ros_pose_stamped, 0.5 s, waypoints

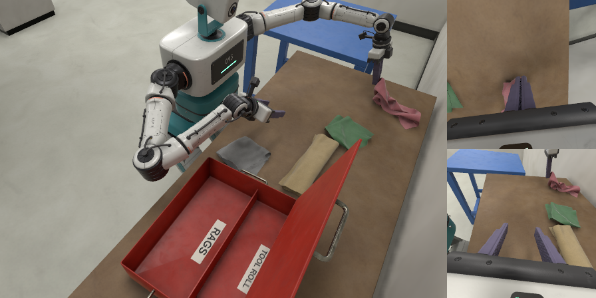R 360 -3 138, 15 82 -56, 98 -18 -1, 66. L 605 499 68, 25 0 -97, 10 99 3, 2. Base. Camera 704 -803 904, -38 53 -76, 81 59 1
right_pose: {position: {x: 0.3596, y: -0.0031, z: 0.1375}, orientation: {x: -0.679, y: -0.564, z: -0.359, w: 0.302}}
right_gripper: {position: 0.0659}
left_pose: {position: {x: 0.6051, y: 0.4990, z: 0.0675}, orientation: {x: 0.053, y: 0.990, z: 0.009, w: 0.128}}
left_gripper: {position: 0.0020}
base: {forward: 0.0000, left: 0.0000, turn_left: 0.000}

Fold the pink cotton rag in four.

right_pose: {position: {x: 0.3592, y: -0.0030, z: 0.1377}, orientation: {x: -0.679, y: -0.564, z: -0.359, w: 0.302}}
left_pose: {position: {x: 0.5812, y: 0.4935, z: 0.1405}, orientation: {x: 0.121, y: 0.973, z: 0.031, w: 0.194}}
left_gripper: {position: 0.0025}
base: {forward: -0.0001, left: 0.0000, turn_left: 0.000}
